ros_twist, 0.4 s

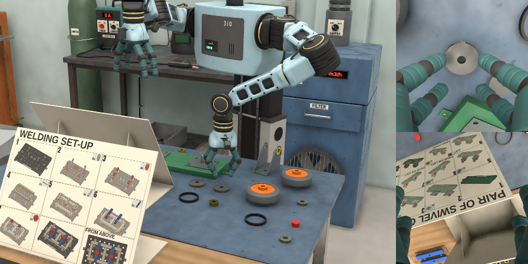R 549 56 1184, 0 0 -100, 0 100 0, 112, tips 19 -66 131, 19 66 131, -19 66 131, -19 -66 131. L 366 237 867, 0 0 -100, 77 -64 0, 30, tips 19 23 131, 19 -23 131, -19 -23 131, -19 23 131. Base. Camera 1463 1202 1495, -68 -66 -33, -70 71 1

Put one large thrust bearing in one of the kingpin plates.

right_twist: {linear: {x: 0.000, y: 0.000, z: 0.000}, angular: {x: 0.00, y: 0.00, z: 0.00}}
right_gripper: {position: 0.112}
right_thumb: {thumb_x: 0.000, thumb_y: 0.000, thumb_z: 0.000}
right_index: {index_x: 0.000, index_y: 0.000, index_z: 0.000}
right_middle: {middle_x: 0.000, middle_y: 0.000, middle_z: 0.000}
right_ring: {ring_x: 0.000, ring_y: 0.000, ring_z: 0.000}
left_twist: {linear: {x: -0.004, y: 0.000, z: -0.020}, angular: {x: 0.00, y: 0.00, z: 0.00}}
left_gripper: {position: 0.030}
left_thumb: {thumb_x: 0.000, thumb_y: 0.000, thumb_z: 0.000}
left_index: {index_x: 0.000, index_y: 0.000, index_z: 0.000}
left_middle: {middle_x: 0.000, middle_y: 0.000, middle_z: 0.000}
left_ring: {ring_x: 0.000, ring_y: 0.000, ring_z: 0.000}
cmd_vel: {linear: {x: 0.000, y: 0.000}, angular: {z: 0.000}}
